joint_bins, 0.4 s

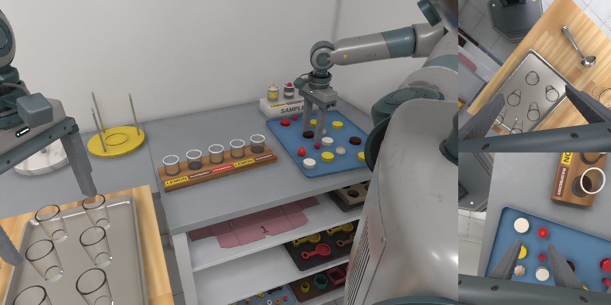R joints 68 114 -77 124 -87 79 -36, 273 -619 107, 1 -1 -100, 72 -69 1, 54. L joints 108 30 -82 102 -71 103 -104, 551 112 315, 0 0 -100, 0 100 0, 128. Torso joints 693. Base. Camera 182 308 637, 33 -76 -56, -93 -37 -4

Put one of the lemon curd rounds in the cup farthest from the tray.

128 141 89 130 110 95 116 108 127 128 128 127 127 128 128 255 129 128 128 128
